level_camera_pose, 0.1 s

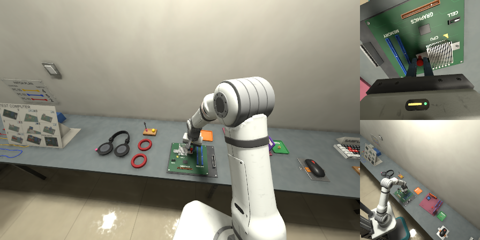R 75 667 442, 0 100 0, -95 0 32, 16. Head 24 43. Camera 735, 0 68 73, 100 0 0
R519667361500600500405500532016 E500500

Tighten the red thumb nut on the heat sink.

R519667361500600500437500578000
